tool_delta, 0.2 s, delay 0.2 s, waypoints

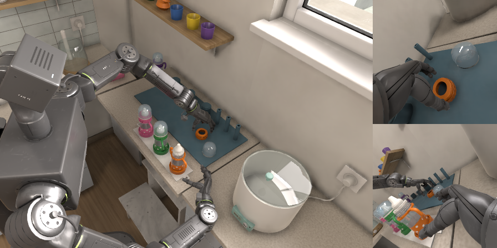R 79 956 649, -64 14 76, 77 0 64, 81, tips 12 -8 104, 18 87 105, 3 88 105, -10 88 102, -23 85 87. L 125 978 913, 0 100 0, -100 0 4, 70, tips 13 2 105, 20 -80 105, 5 -80 105, -8 -34 55, -18 -33 50. Base. Camera 1028, 4 72 69, 100 -5 0

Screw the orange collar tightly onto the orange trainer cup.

R509502563t500500500i500500500m500500500r500500500l500502500 L500500528500500500501t499500500m500500500r500500500l500500499 B501499500
